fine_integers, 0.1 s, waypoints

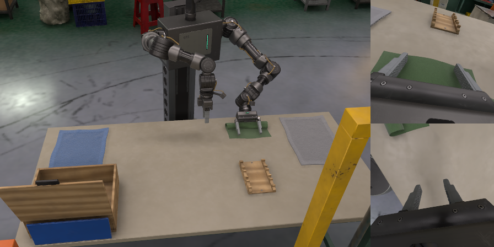R 606 -159 117, 17 -6 -98, 94 -30 17, 51. L 699 65 19, 88 -29 -38, -31 -95 0, 109. Base. Camera 1887 -866 1259, -71 32 -63, 41 91 1
60591,-15884,11735,24185,17659,1529,5136,69910,6520,1860,24393,-3893,16380,10872,0,0,0

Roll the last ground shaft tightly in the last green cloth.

60625,-15888,11687,24204,17687,1450,5136,69917,6518,1541,24406,-3878,16381,10869,-58,0,11
